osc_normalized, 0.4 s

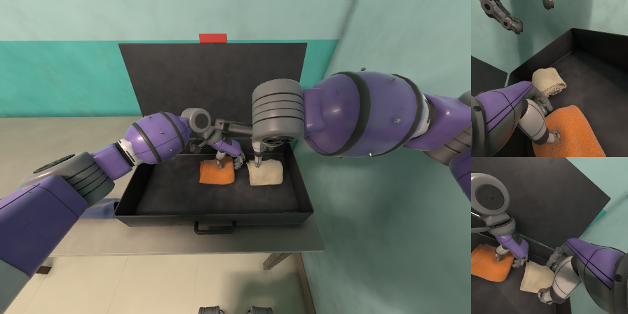R 451 -66 202, 0 1 -100, 97 -24 0, 48, tips 15 15 124, 21 78 125, 4 78 125, -13 79 122. L 531 24 47, 0 7 -100, -7 99 7, 40, tips 15 -19 124, 21 -74 125, 4 -74 125, -12 -75 122. Base. Head 0 49. Camera 162 0 520, 66 0 -75, 0 -100 0

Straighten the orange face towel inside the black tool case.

[0.000, 0.000, 0.000, 0.000, 0.000, 0.000, 0.00, 0.000, 0.000, 0.000, 0.000, 0.000, 0.000, 0.000, 0.000, 0.000, 0.000, 0.000, 0.000, 0.007, -0.058, 0.061, 0.000, 0.000, 0.000, 0.36, -0.001, -0.022, 0.000, 0.000, 0.023, 0.000, 0.000, 0.024, 0.000, 0.000, 0.038, 0.000, 0.000, 0.000, 0.000, 0.000, 0.000]
